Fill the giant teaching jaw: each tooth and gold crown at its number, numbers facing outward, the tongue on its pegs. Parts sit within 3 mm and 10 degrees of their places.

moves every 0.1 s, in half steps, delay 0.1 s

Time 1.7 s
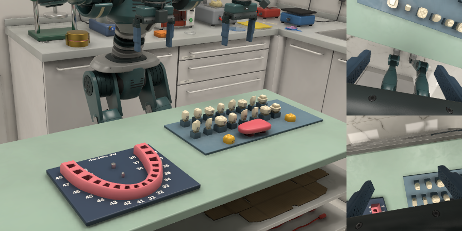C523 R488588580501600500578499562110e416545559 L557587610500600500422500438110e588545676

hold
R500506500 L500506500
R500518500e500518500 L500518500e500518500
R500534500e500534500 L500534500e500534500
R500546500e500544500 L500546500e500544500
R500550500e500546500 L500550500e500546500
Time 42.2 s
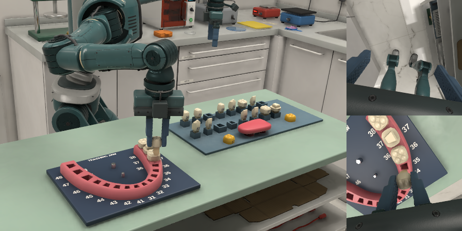C523 R496622478502600500599498512023e432580517 L544606684499600500506500400110e507564748

R500544500
R500536500
R500528500
R500524500
R500518500
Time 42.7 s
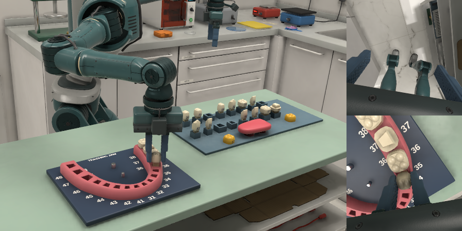C523 R496632478502600500599498512023e430580517 L544606684499600500506500400110e507564748

R500512500
hold
hold
hold
R500502500500500500510
hold
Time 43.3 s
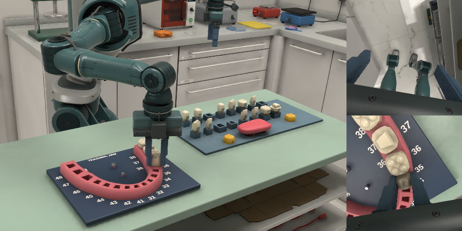C523 R496633478502600500599498512023e430580518 L544606684499600500506500400110e507564748

hold
R500500500
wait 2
R500476500
R501454504500502500503e504504499
R510458530500516500500
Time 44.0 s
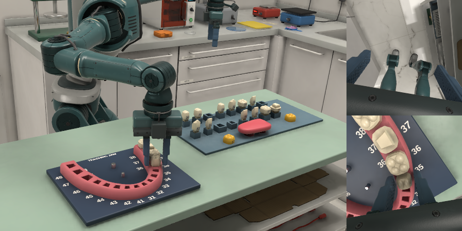C523 R496630478502600500599498512033e430580517 L544606684499600500506500400110e507564748

R518472557500530500500
R520484578500536500500
R523490590500538500500
R526496595502538500500e496504501
R526500597502538500500e506506499
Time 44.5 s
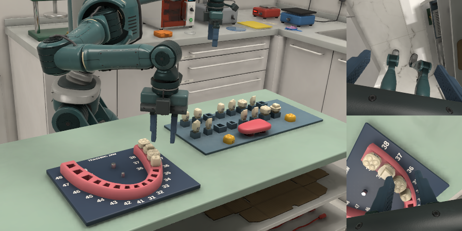C523 R501623497502600499598498483036e428581518 L544606684499600500506500400110e507564748

R526500597502538500500e510504498
R526500597502538500500e519498495
R528502597502538500500e523498493
R528502597500538500500
R528502597500538500500
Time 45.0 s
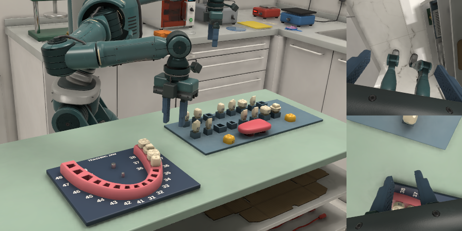C523 R508624524501600500586499449036e434580517 L544606684499600500506500400110e507564748

R526506597502538500500
R526506597502538500500
R524504593502538500500
R519504572502532498500
R513502547500524498500
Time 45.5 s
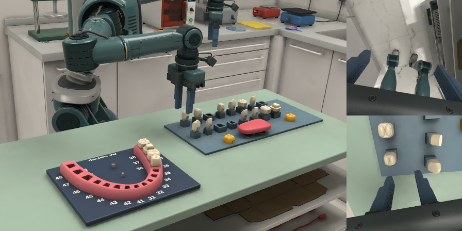C523 R514625551500600500563500422036e448576515 L544606684499600500506500400110e507564748

R505500523500514500500
R501500506
hold
hold
hold
R502522498502500500500
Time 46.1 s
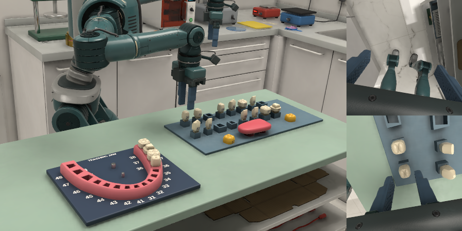C523 R515625555501600500556500417036e451575515 L544606684499600500506500400110e507564748

R500542498
R500544498
R500534500
R500518500
hold
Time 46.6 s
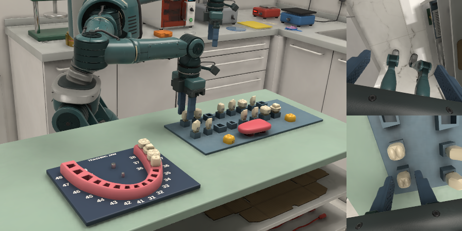C523 R515634555500600501556501417036e451575515 L544606684499600500506500400110e507564748

hold
hold
R500498500500500500464
hold
R500500500
hold
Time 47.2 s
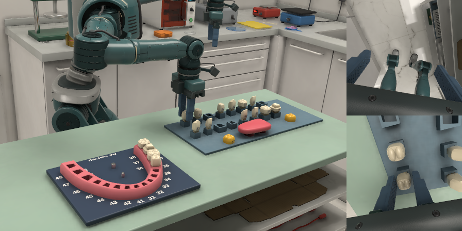C523 R515634555500600501556501417021e450575515 L544606684499600500506500400110e507564748

hold
hold
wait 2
R500484500
R500464500
R500444500
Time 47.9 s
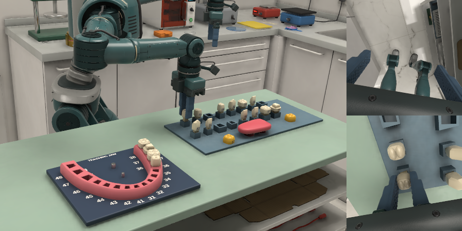C523 R515630555501600501556501417021e450575515 L544606684499600500506500400110e507564748

R499436496500498500500
R492446471500486500500e482508501
R485462439500474500500e461518502
R479476414500470500500e451520505
R477486401500468500500
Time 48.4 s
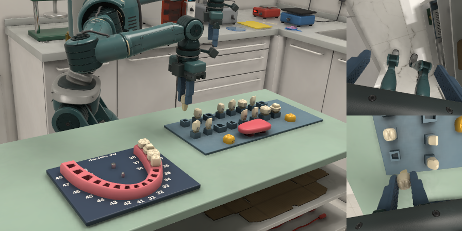C523 R512617542501600501568500427021e443578515 L544606684499600500506500400110e507564748

R475496397500468502500
R474500395498468502500
R474500395498466500500
R474500395498466500500
R476500395498468500500
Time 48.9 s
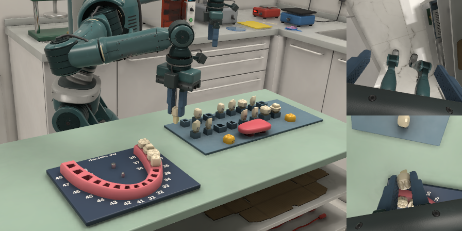C523 R506617514501600501588500452021e432580517 L544606684499600500506500400110e507564748

R476502395498468500500
R476504395498468500500
R476506395498468502500
R477508397498466502500e515494496
R479508402498468500500e521496495
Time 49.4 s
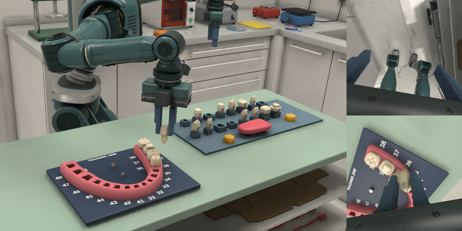C523 R499618485501600501598500481021e432578517 L544606684499600500506500400110e507564748

R484506423498472500500e523500495
R490504448498478500500e517494496
R496504473498488500500e510496498
hold
hold
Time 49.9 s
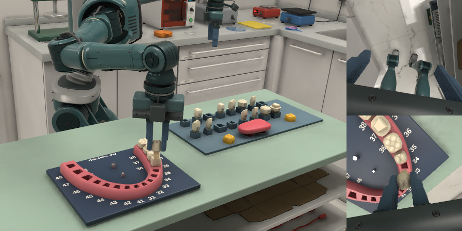C523 R496619472501600500600499497021e436578516 L544606684499600500506500400110e507564748

hold
R500524500498500500500
R500546500
R500546500
R500536500
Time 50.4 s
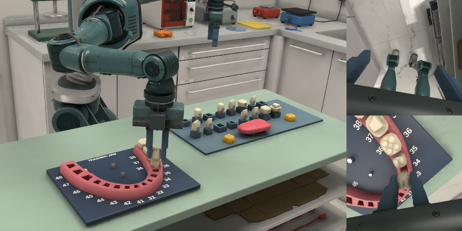C523 R496627472501600499600499496021e435578516 L544606684499600500506500400110e507564748

R500528500
R500524500
R500518500
R500512500
hold
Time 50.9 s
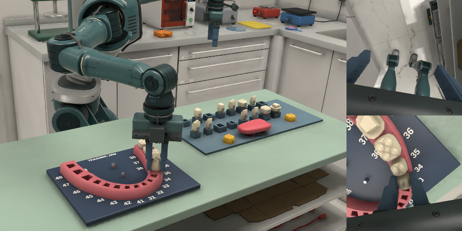C523 R496633472501600499600499496021e434578516 L544606684499600500506500400110e507564748

hold
hold
R500502500500500500510
hold
hold
R500500500
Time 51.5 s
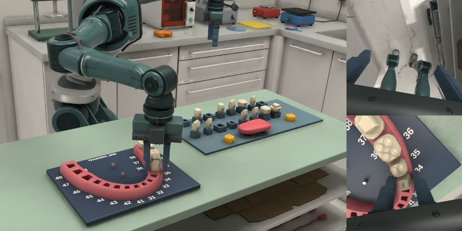C523 R496633472501600499600499496031e434578516 L544606684499600500506500400110e507564748

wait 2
R502474500500500500504
R503452505
R516456529500510500500e498504502
R532470557500520500500e500506500
R545482578500522500500e502504500
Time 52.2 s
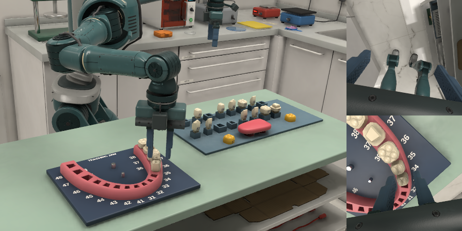C523 R500624479502600499599498489031e434578517 L544606684499600500506500400110e507564748

R549492590500522500500
R552498595502524500500
R554500597502524500500
R554500597500524500500
R552500597500524500500
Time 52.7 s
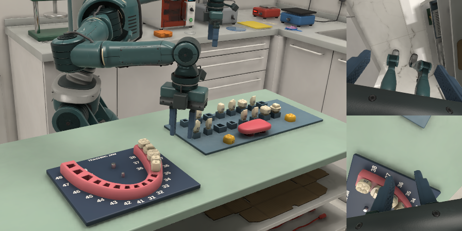C523 R514623505501600499595499467035e439577516 L544606684499600500506500400110e507564748

R552502595502524500500
R554502595502522498500
R554500597502522498500
R554500597500524500500
R554500597500524500500
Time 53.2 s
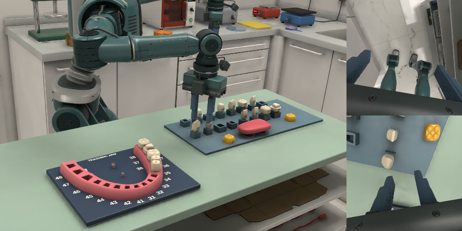C523 R528623532500600500585499447035e454574515 L544606684499600500506500400110e507564748

R552500595502524498500
R552500595502524498500
R554500595500524500500e584486523
R554502597500522500500e587480529
R554504597500522498500e582486533
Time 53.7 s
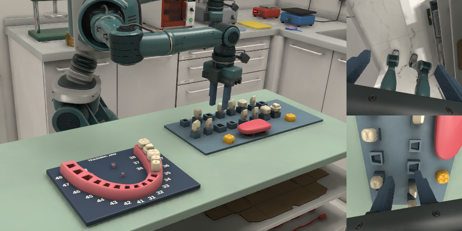C523 R543623559500600500571500430035e477570520 L544606684499600500506500400110e507564748

R552504595500524498500e585492541
R549504592502524500500e578490544
R539504573502520500500
R525504546500514498500
R513502522500508498500
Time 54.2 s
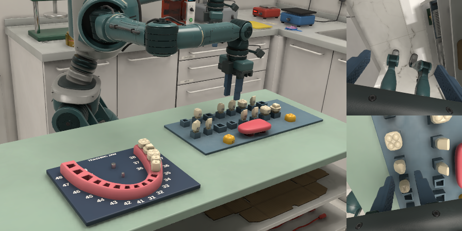C523 R554624580500600500556500417035e496568531 L544606684499600500506500400110e507564748

hold
hold
hold
R498522500500498500500
R498544500
R498546500
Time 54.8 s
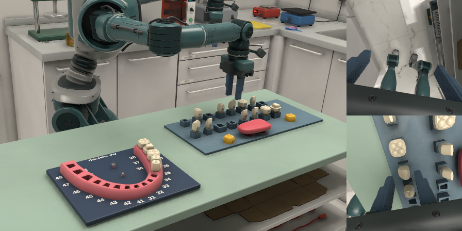C523 R554628581500600501556500417035e497570531 L544606684499600500506500400110e507564748

R500534500
R498518500
R500506500
hold
hold
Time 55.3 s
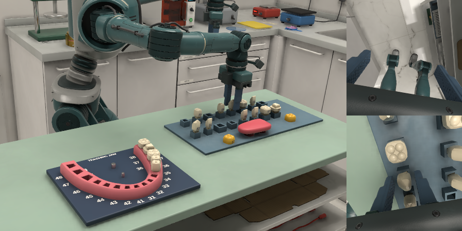C523 R554634581500600501556500417035e497572531 L544606684499600500506500400110e507564748

R500500500500500500465
hold
hold
hold
hold
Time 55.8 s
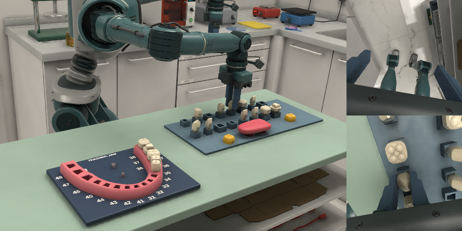C523 R554634581500600501556500417020e497572531 L544606684499600500506500400110e507564748

hold
R500482500
R500462500
R500444500
R497436495500498500500
R486446472500492500500
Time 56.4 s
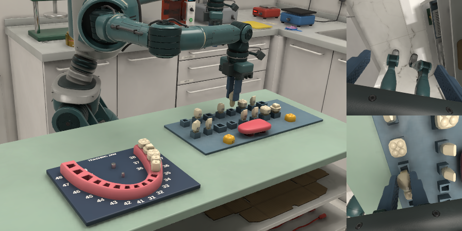C523 R554623581501600501556500417020e496569531 L544606684499600500506500400110e507564748

R472464445500486500500
R459478423500484500500
R453488412500484502500
R451494408500484502500
R453498408500484500500
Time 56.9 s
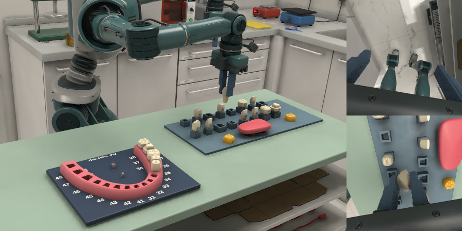C523 R543617560501600501568500427020e478570521 L544606684499600500506500400110e507564748

R451500408500484500500
R451500408500484502500
R451500408500484502500
R451500408498484500500
R451500408498484500500
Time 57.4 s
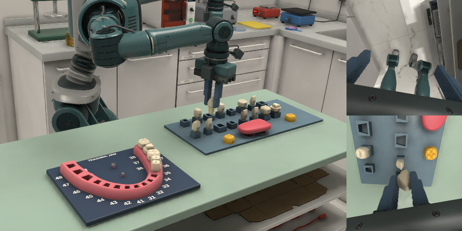C523 R530617534501600501578500438020e457574515 L544606684499600500506500400110e507564748

R451500408500484502500
R451500408500482502500e447516500
R451500408500482500500e453518503
R451500408500484500500e459514504
R451500408498484500500e465506503
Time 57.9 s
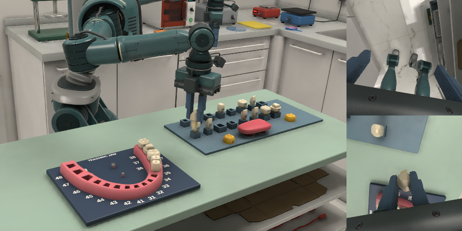C523 R517617508501600501587500451020e443577515 L544606684499600500506500400110e507564748

R451502408498484500500e471508504
R451502410500484502500
R451502410500482502500
R451504408498482500500
R453506408498484500500
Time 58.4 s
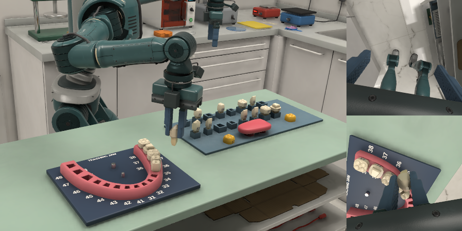C523 R504618482501600501594499466020e437578516 L544606684499600500506500400110e507564748

R455506412498484500500
R466504432498486500500e512502498
R478504456498488500500
R491502478
hold
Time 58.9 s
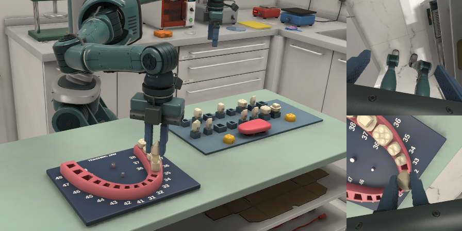C523 R495619466501600500597499477020e439578516 L544606684499600500506500400110e507564748

hold
hold
R500526498
R500550498500500502500
R500550500
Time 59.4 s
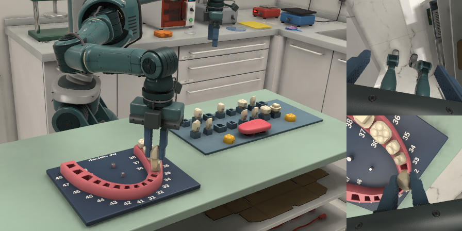C523 R495625466500600499597500477020e439578516 L544606684499600500506500400110e507564748

R500538500
R500528500
R500524500
R500520500
R500512500
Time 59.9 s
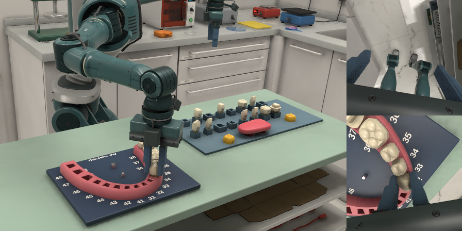C523 R495633466500600499597500477020e438578516 L544606684499600500506500400110e507564748

hold
hold
hold
R500504498500500500510
hold
hold
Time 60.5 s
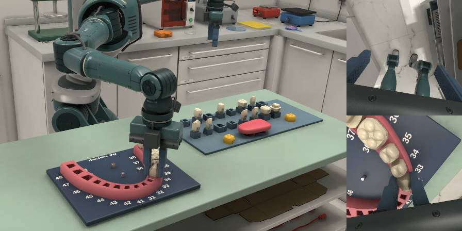C523 R495633466500600499597499477029e438578516 L544606684499600500506500400110e507564748

hold
hold
hold
R500488502
R500476502
R500464500
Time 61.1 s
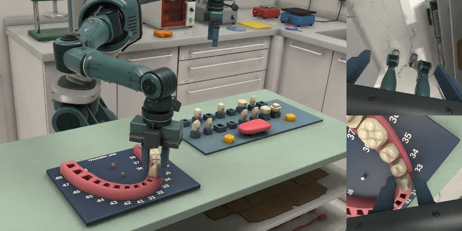C523 R495631466501600499597499477030e438578516 L544606684499600500506500400110e507564748

R504458503
R520466525500506500500e506506499
R537480548500514500500
R551488566500516500500
R559494578500516500500
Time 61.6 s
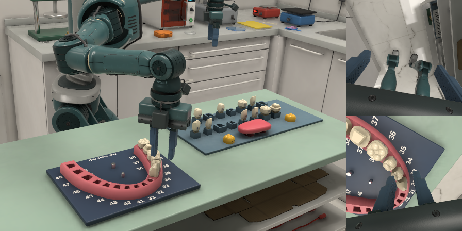C523 R503623475500600499595499469030e439578516 L544606684499600500506500400110e507564748

R562496582500518500500
R562500582502518500500
R562500582502516500500
R563500580500516498500
R563500580500516498500
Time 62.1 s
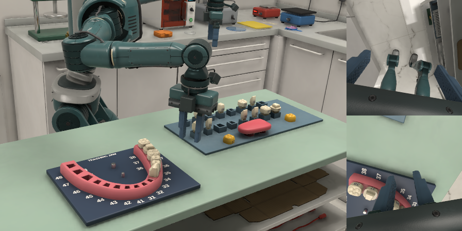C523 R520622498500600499589499454030e446576515 L544606684499600500506500400110e507564748

R562500582502516500500
R562500582502518500500
R562500582500518498500
R562500582500516498500
R562500582500516500500
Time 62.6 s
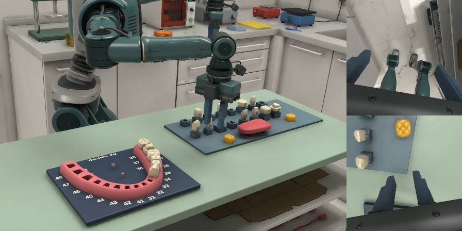C523 R536622522500600500580500440030e461573516 L544606684499600500506500400110e507564748

R562500582500516500500
R562500582500516498500e568486520
R563502580500518498500e571480525
R563502580502518500500e572486529
R561504580502516500500e575490536
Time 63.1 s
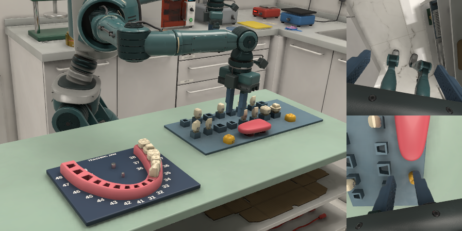C523 R554623544500600500569500428030e481570522 L544606684499600500506500400110e507564748

R560508582500516498500e573492539
R562510582500516498500
R559512580500516500500
R545510562500514498500
R530508539500510498500
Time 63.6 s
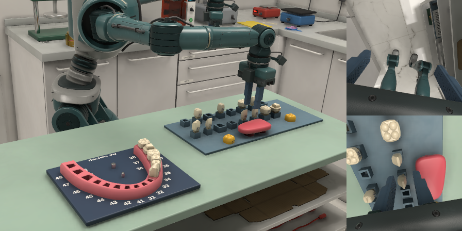C523 R569625566500600501558500418030e500568534 L544606684499600500506500400110e507564748

R514504516
R503502505
hold
R500500500
R500502500
R500520500
R500536500
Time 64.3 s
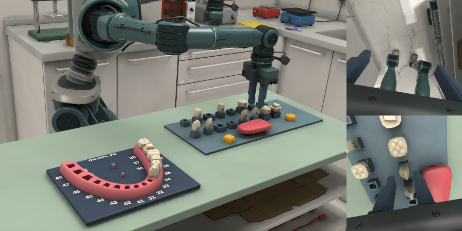C523 R571626568501600501556500417030e502569536 L544606684499600500506500400110e507564748

R502536500
R500528500
R500516500
hold
hold
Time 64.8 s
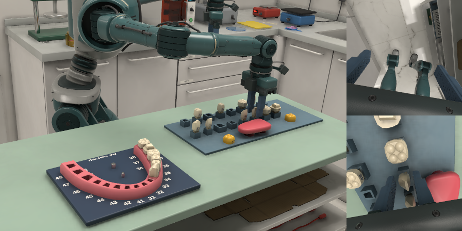C523 R571634568501600501556500417030e502572536 L544606684499600500506500400110e507564748

hold
R500500500500500500470
hold
hold
hold
hold
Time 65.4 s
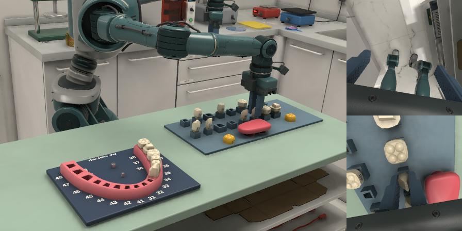C523 R571634568501600501556500417016e502572536 L544606684499600500506500400110e507564748

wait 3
R500482500
R500460500
R500440500
R496432497
R482440475500496500500
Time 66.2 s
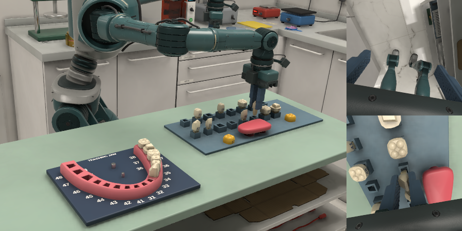C523 R571624568501600501556500417016e501568536 L544606684499600500506500400110e507564748

R463458448500492500500
R448476427500490500500
R440486418500490500500
R436494413500490502500
R436498413500488502500
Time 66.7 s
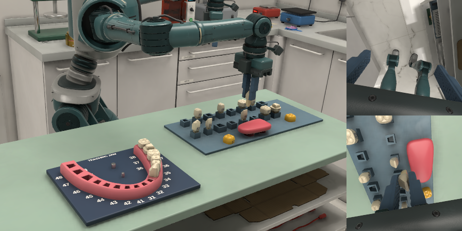C523 R558615551501600501562500422016e485568524 L544606684499600500506500400110e507564748

R436500413500488502500
R436500413500490502500
R436500413500490500500
R436500415500490500500
R436498415500490502500
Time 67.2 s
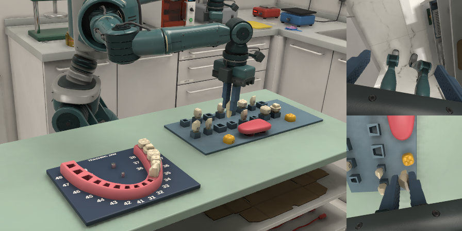C523 R541615527501600501570500429016e464572516 L544606684499600500506500400110e507564748

R436500413500490502500
R436500413498490500500
R436500413498490500500
R436500413500490502500e456518499 Le500500502
R436500413500488502500
